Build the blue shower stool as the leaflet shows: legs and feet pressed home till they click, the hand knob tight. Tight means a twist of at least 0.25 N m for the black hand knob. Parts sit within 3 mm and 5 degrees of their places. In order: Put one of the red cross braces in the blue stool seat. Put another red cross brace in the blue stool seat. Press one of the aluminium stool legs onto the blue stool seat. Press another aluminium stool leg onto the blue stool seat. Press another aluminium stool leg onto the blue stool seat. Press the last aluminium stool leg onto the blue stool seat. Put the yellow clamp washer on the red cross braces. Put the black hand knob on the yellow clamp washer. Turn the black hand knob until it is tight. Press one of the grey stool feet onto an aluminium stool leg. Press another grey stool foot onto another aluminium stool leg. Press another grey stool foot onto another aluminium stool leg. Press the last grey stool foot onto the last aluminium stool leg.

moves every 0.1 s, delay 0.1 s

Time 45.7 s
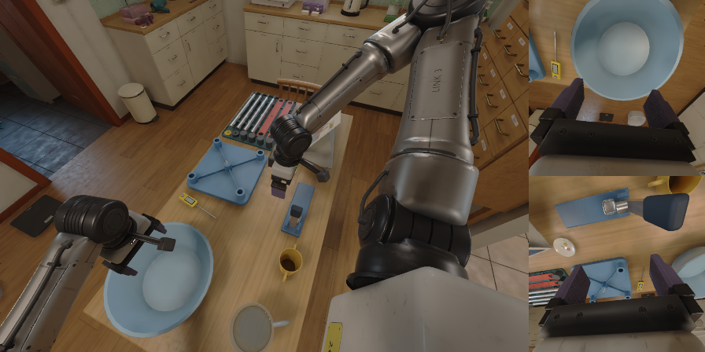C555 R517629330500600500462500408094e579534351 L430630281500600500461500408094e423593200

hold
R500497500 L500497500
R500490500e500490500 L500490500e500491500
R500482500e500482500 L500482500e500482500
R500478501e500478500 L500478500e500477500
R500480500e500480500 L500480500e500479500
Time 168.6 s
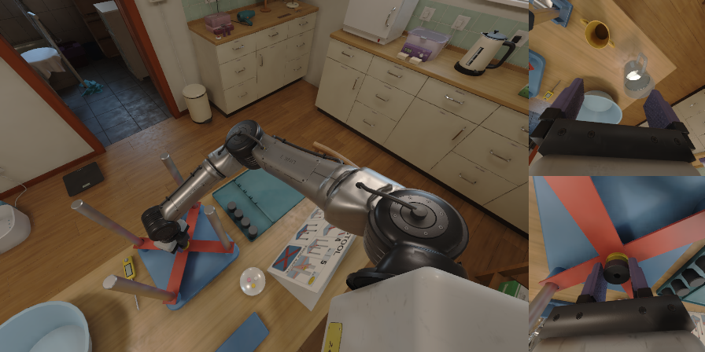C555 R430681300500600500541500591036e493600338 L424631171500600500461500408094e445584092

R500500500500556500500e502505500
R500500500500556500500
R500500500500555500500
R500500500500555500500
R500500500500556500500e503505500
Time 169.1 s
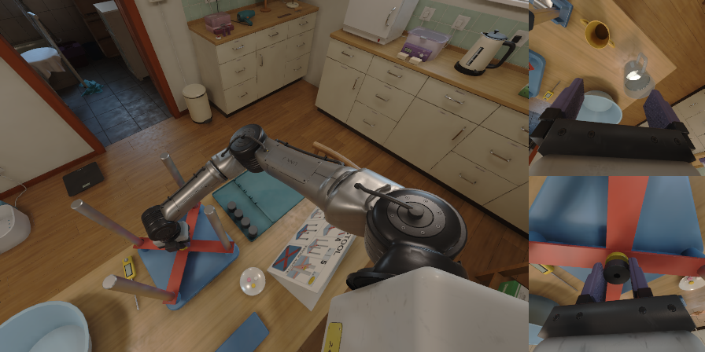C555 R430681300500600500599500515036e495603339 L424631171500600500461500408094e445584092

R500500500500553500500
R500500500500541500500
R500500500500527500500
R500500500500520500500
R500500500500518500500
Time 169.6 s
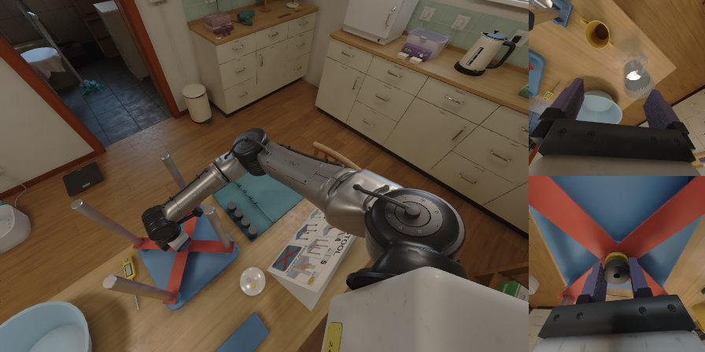C555 R430681300500600500579500439036e497606338 L424631171500600500461500408094e445584092

R500500500500518500500
R500500500500521500500
R500500500500534500500e501503499
R500500500500547500500
R500500500500553500500
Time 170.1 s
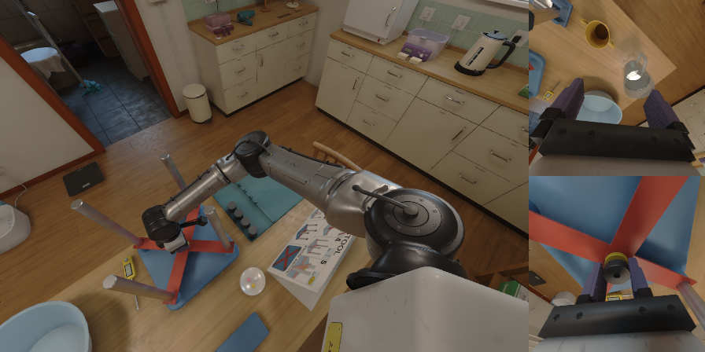C555 R430681300500600500547500412036e498608338 L424631171500600500461500408094e445584092

R500500500500555500500
R500500500500556500500e503507499
R500500500500556500500
R500500500500556500500
R500500500500556500500
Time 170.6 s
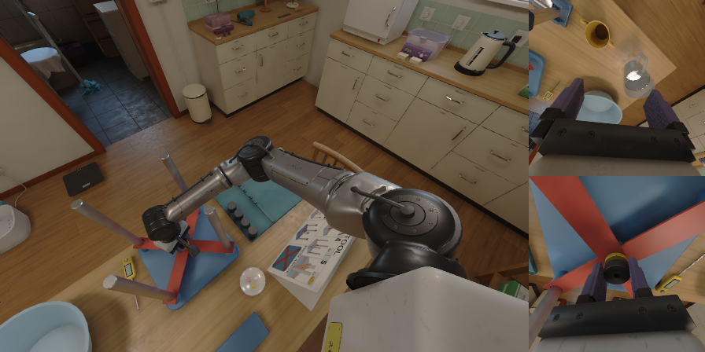C555 R430681300500600500444500417036e500614337 L424631171500600500461500408094e445584092

R500500500500555500500e504508498
R500500500500555500500
R500500500500555500500
R500500500500556500500e504510497
R500500500500556500500
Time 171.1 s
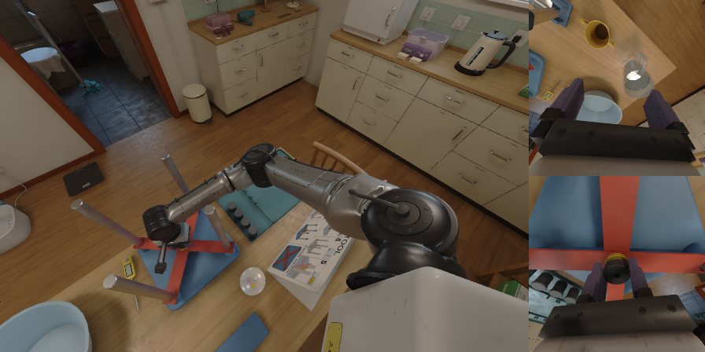C555 R430681300500600500400500493036e502618336 L424631171500600500461500408094e445584092

R500500500500552500500
R500500500500533500500
R500500500500513500500
hold
hold
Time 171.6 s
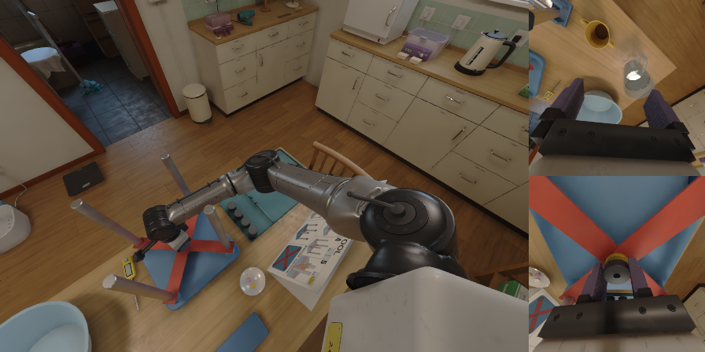C555 R430681300500600500419500559036e504622334 L424630171500600500461500408094e445584092

R500500500500500500510
hold
hold
hold
hold
hold
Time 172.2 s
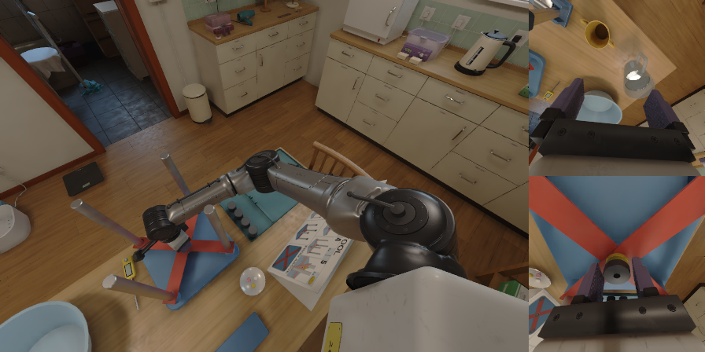C555 R430681300500600500420500559046e504622334 L424630171500600500461500408094e445584092

R500500500500496500500
R500500500500477500500
R500500500500457500500e496488505
R500500500500447500500
R500500501500445500500
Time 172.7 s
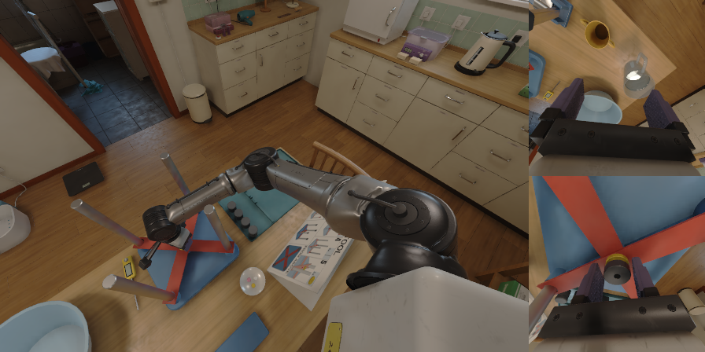C555 R430681300500600500402500522046e503620335 L424630171500600500461500408094e445584092

R500500500500445500500
R500500500500444500500e495488504
R500500500500444500500
R500499501500445499500
R500500500500445499500
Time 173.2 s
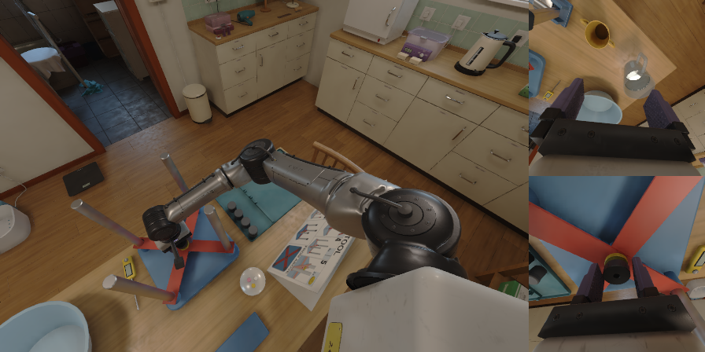C555 R430681300500600500429500429046e500614337 L424630171500600500461500408094e445584092

R500500500500445500500e495490502
R500500500500445500500
R500499500500444500500
R500500500500444500500
R500500500500445500500e495490501
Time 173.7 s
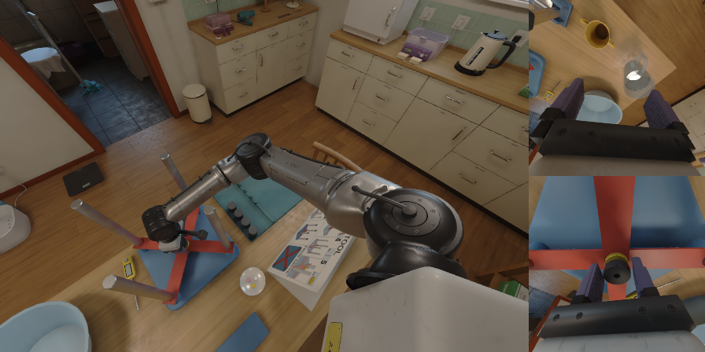C555 R430681300500600500522500402046e498610338 L424630171500600500461500408094e445584092

R500500500500445499500
R500499500500445500500
R500500500500444500500
R501500500500445500500e496491501
R499500500500445500500
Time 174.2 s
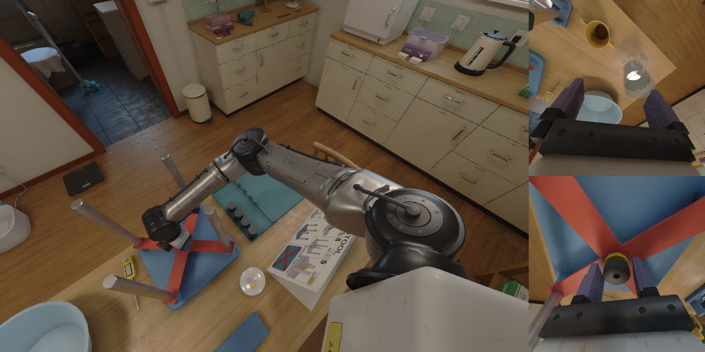C555 R430681300500600500594500466046e496606338 L424631171500600500461500408094e445584092

R500500500500444500500
R500500500500444500500
R500500500500444500500e496492500
R500500500500445500500
R499499500500445500500
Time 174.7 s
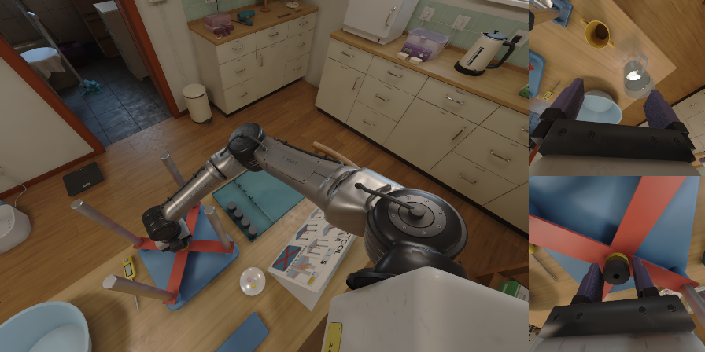C555 R430681301500600500572500569046e494601339 L424631171500600500461500408094e445584092

R500500499500445500500
R500500500500448500500e495492499
R500500500500467500500
R500500501500487500500
R501500500
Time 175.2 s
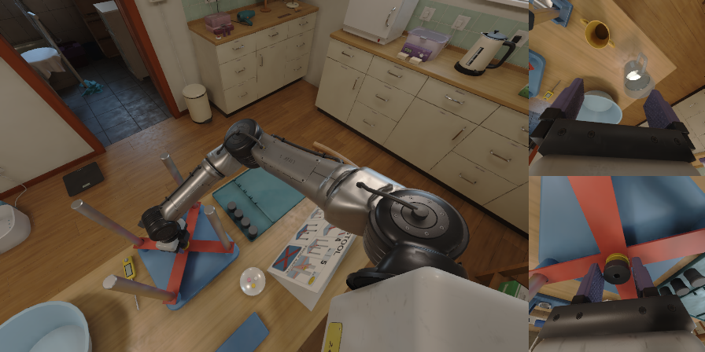C555 R430681300499600500511500599046e493598338 L424631171500600500461500408094e445584092

R501500500500500500481
hold
hold
hold
hold
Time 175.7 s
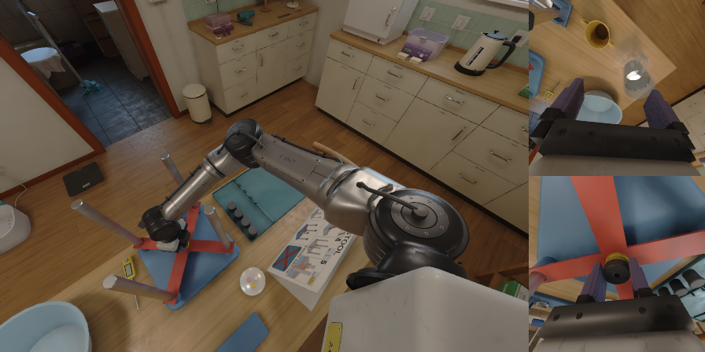C555 R430681300500600500511500599037e493598339 L424631171500600500461500408094e445584092

hold
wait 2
R500500500500523500500
R500500500500545500500
R500500500500555500500
R500500500500555500500e502505500
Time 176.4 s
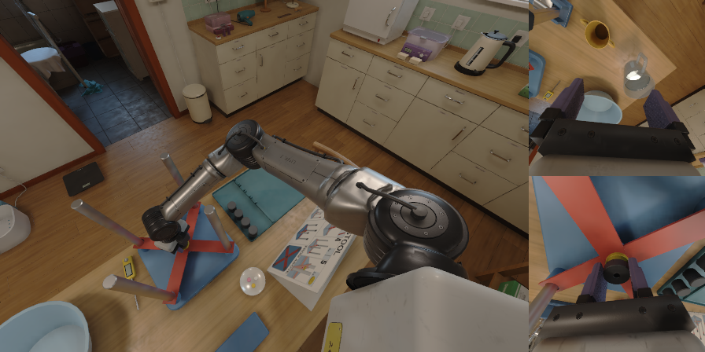C555 R430681300500600500541500591036e493600339 L424631171500600500461500408094e445584092

R500500500500555500500
R500500500500555500500
R500500500500556500500
R500500501500556500500e503506500
R500500501500555500500
